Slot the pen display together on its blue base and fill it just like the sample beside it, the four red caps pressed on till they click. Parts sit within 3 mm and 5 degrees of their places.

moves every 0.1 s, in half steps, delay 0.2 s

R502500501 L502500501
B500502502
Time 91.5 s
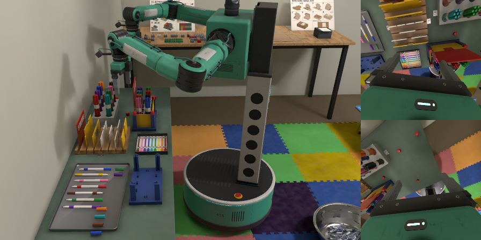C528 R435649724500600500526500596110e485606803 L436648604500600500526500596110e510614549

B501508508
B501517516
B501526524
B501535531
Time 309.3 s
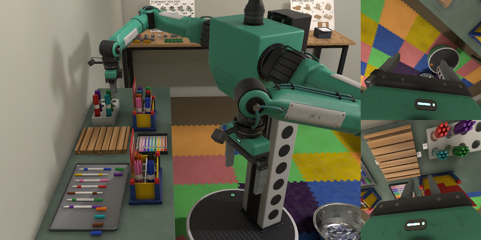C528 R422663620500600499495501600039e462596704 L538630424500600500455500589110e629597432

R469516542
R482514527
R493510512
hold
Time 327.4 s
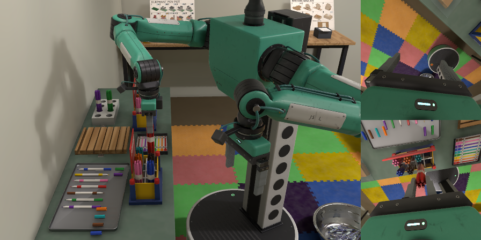C528 R474650515500600501495499600026e443584603 L538630424500600500455500589110e629597432

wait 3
R501500504
hold
hold
R501502504
hold
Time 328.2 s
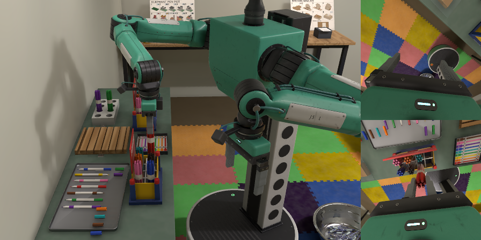C528 R474650515500600500495500600026e443585603 L538630424500600500455500589110e629597432

hold
R501516504
R499534506500498500500
R499562506
R499580504
R500586502
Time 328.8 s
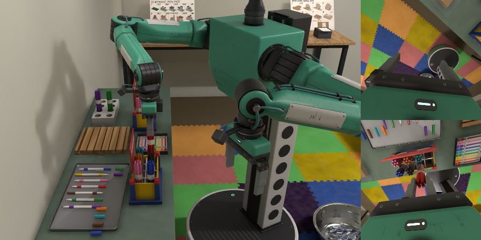C528 R474653516500600500494500600026e443587603 L538630424500600500455500589110e629597432

R500576502
R502556501
R501536504
R500518502
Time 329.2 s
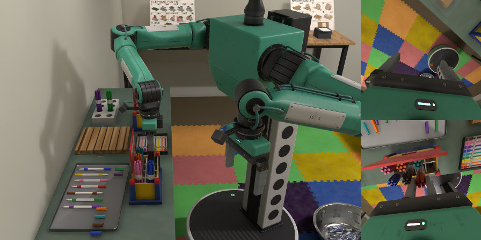C528 R474670516500600500494500600026e443596602 L538630424500600500455500589110e629597432

hold
hold
hold
R501504504500500500510
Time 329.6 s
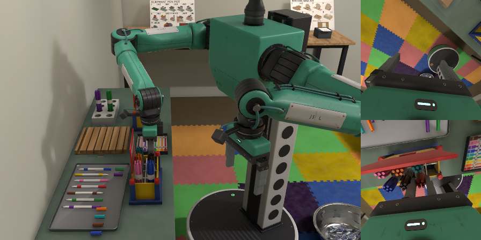C528 R474674516500600500494500600026e443598601 L538630424500600500455500589110e629597432

R501504504500500500506
hold
hold
hold
hold
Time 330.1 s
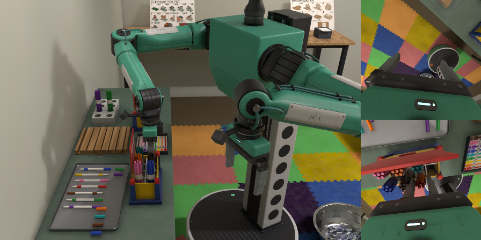C528 R474675516500600501494499600032e443599601 L538630424500600500455500589110e629597432

R500476502
R500450502
R501428504
R498424509
R489430523e494452528
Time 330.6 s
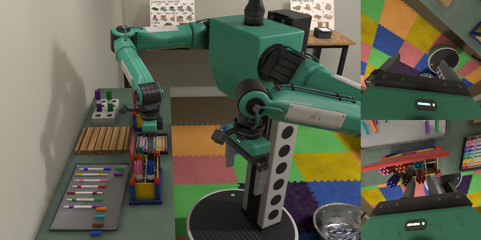C528 R474668516500600500494500600032e443596602 L538630424500600500455500589110e629597432

R477446542e489458548
R461464569e482470572
R451482588500500498507e480480591
R446496595e481492601
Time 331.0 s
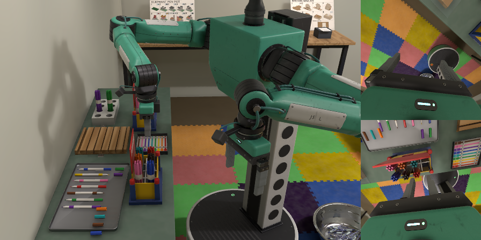C528 R470654522500600500494500600032e441587608 L538631424500600500455500589110e629597432

R447504597500502500500e487498600
R447510597e492500603
R447512597
R445512597
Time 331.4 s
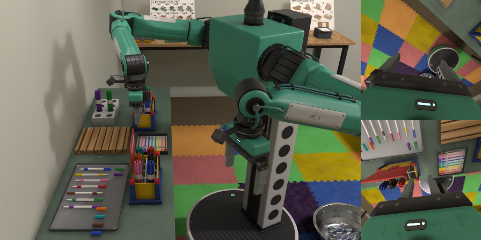C528 R459653541500600500495500600039e437586629 L538630424500600500455500589110e629597432

R445512597
R445514597
R447514597e519502596
R446512595e523498589
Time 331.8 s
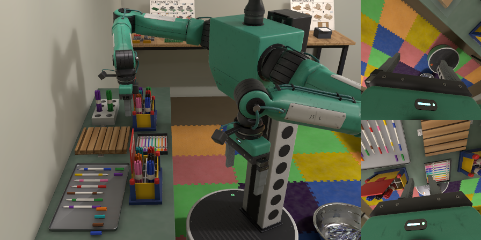C528 R448655561500600500495500600039e438588651 L538630424500600500455500589110e629597432

R445510595
R445512597
R445514597
R447514597
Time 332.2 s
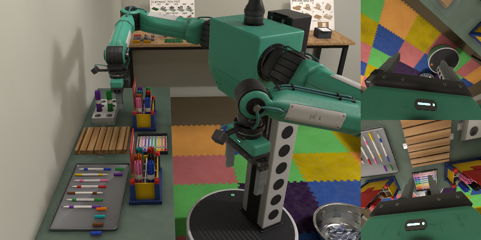C528 R436657581500600500495500600039e443590671 L538630424500600500455500589110e629597432

R446512595e537500569
R445512595
R445512595
R447514597
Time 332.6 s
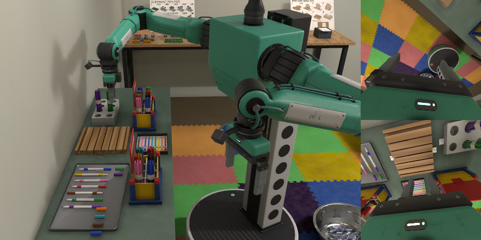C528 R424660601500600499495501600039e450593688 L538630424500600500455500589110e629597432

R446512595
R446512595
R446512595
R448514593e525498527
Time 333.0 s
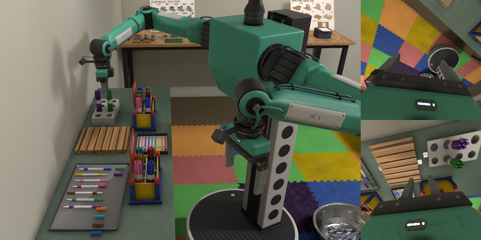C528 R413662621500600499495501600039e459595700 L538630424500600500455500589110e629597432

R451516588
R456514576
R466516564
R476516545
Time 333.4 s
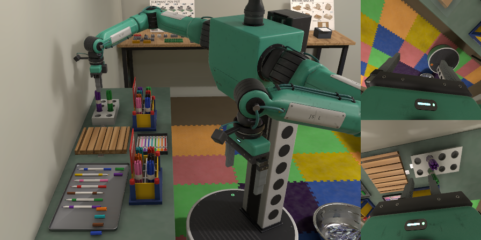C528 R402665640500600499495501600039e464596707 L538630424500600500455500589110e629598432

R486514528
R495510514
hold
hold
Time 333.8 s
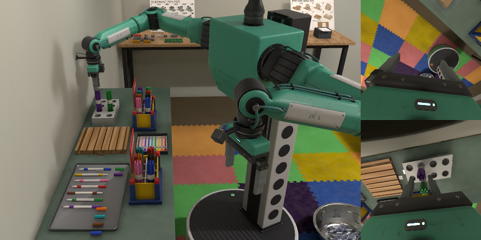C528 R397668648500600499495501600039e466597709 L538630424500600500455500589110e629598432

hold
hold
hold
R501500498
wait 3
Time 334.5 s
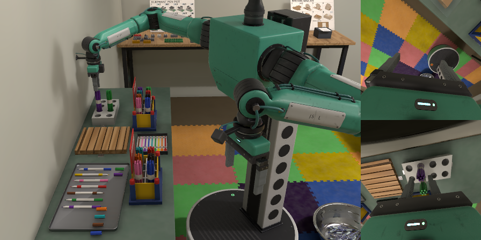C528 R397668648500600500495500600039e466598709 L538630424500600500455500589110e629598432

R500528502500502500500
R500550502
R502548501
R502528500
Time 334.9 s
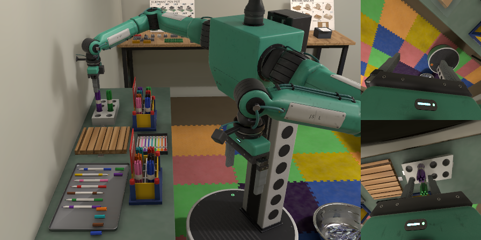C528 R397671648500600500496500600039e466598708 L538630424500600500455500589110e629598432

hold
hold
R502500501500500500462
hold
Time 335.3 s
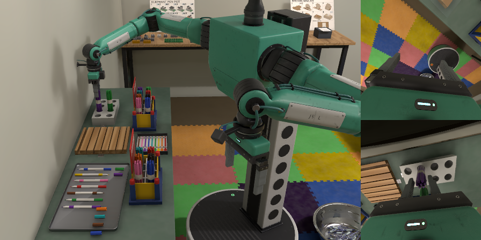C528 R397676648500600500496500600039e465599707 L538630424500600500455500589110e629598432

hold
hold
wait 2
R502478500
R502454500
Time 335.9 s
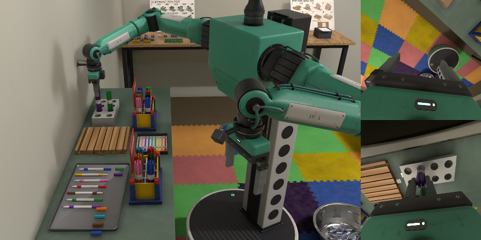C528 R397676648500600500496500600026e465599707 L538630424500600500455500589110e629598432

R502432500
R505424495e505474503
R512436483e497478497
R522456464
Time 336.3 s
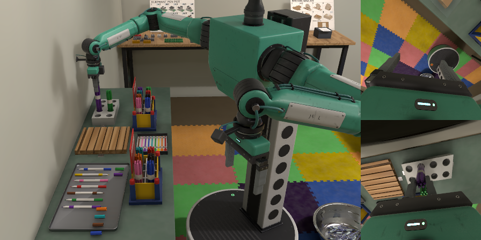C528 R397668648500600500496500600026e466598708 L538630424500600500455500589110e629598432

R535476438
R545486420
R552492409
R556494408e472484468
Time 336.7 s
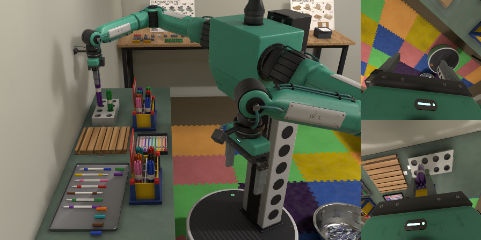C528 R401657640500600500496500600026e465595707 L538630424500600500455500589110e629597432

R558494406
R560492408
R561494410
R561494410
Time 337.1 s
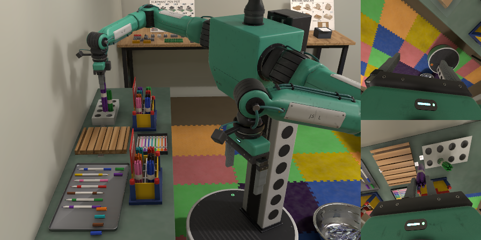C528 R412655621500600500496500600026e460593701 L538630424500600500455500589110e629597432

R563492411e464480443
R564492413e465474438
R564492413
R566494412
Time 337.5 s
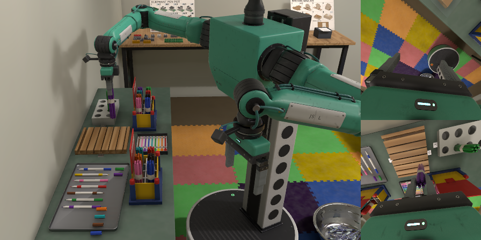C528 R425654601500600500496500600026e452591690 L538630424500600500455500589110e629597432

R566492412
R564492413
R563494411e472478406
R561494411
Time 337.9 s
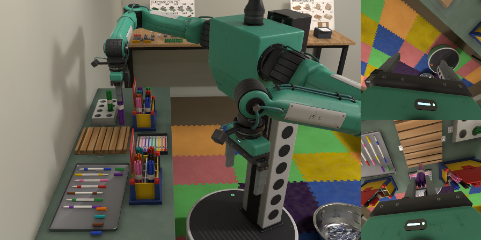C528 R438652583500600500496500600026e444588675 L538630424500600500455500589110e629597432

R559492410
R556492408
R550494406
R543494403e496486390
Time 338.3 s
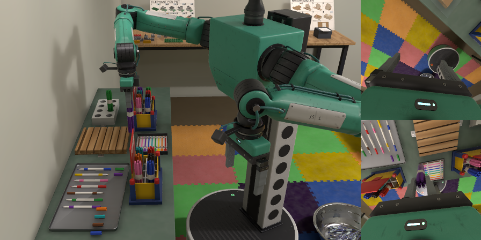C528 R451650563500600501496500600026e439585655 L538630424500600500455500589110e629597432

R537494403e503484392
R531494404
R519500417499498502500
R511504434
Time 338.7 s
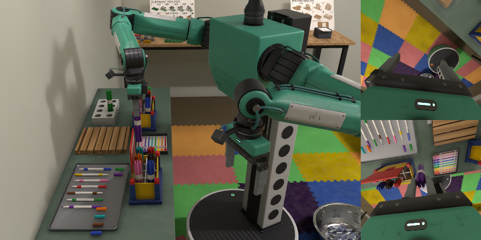C528 R460649543501600501496499600026e437583632 L538630424500600500455500589110e629597432

R505506453498500500500
R503508470
R501506487
R501504498
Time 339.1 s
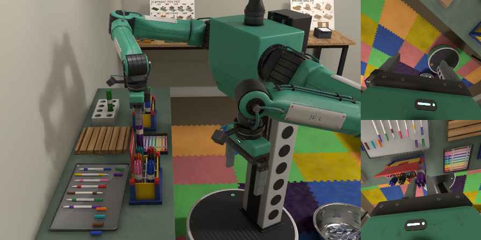C528 R463649527500600501495499600026e439584617 L538630424500600500455500589110e629597432

hold
hold
hold
hold
